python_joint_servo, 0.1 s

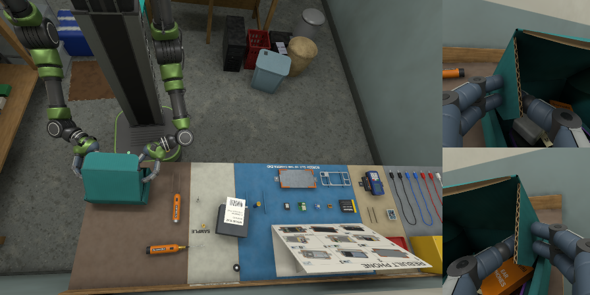R joints -2 -11 70 112 -57 -31, 523 -93 111, 97 23 -8, 22 -97 -8, 8, tips 0 0 142, 12 24 146, -12 25 146. L joints 7 3 56 94 -81 -26, 551 76 111, 83 -56 -8, -55 -83 6, 2, tips 0 -2 142, 12 -21 146, -12 -22 146. Torso joints 785. Base. Camera 819 251 958, -38 17 -91, 15 98 12
right.servo_j([-0.032, -0.186, 1.214, 1.954, -0.999, -0.546])
right.gripper.move(0.008)
right.move_thumb(0.000, 0.000, 0.142)
right.move_index(0.012, 0.024, 0.146)
right.move_middle(-0.012, 0.025, 0.146)
left.servo_j([0.118, 0.046, 0.979, 1.639, -1.422, -0.449])
left.gripper.move(0.002)
left.move_thumb(0.000, -0.002, 0.142)
left.move_index(0.012, -0.021, 0.146)
left.move_middle(-0.012, -0.022, 0.146)
torso.move(0.785)
base.move(0.000, 0.000, 0.000)

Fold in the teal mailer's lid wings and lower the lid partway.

right.servo_j([-0.031, -0.184, 1.212, 1.952, -1.001, -0.543])
right.gripper.move(0.040)
right.move_thumb(0.000, -0.026, 0.145)
right.move_index(0.012, 0.041, 0.146)
right.move_middle(-0.012, 0.042, 0.146)
left.servo_j([0.116, 0.051, 0.971, 1.637, -1.424, -0.448])
left.gripper.move(0.001)
left.move_thumb(0.000, -0.010, 0.138)
left.move_index(0.012, -0.012, 0.143)
left.move_middle(-0.012, -0.013, 0.143)
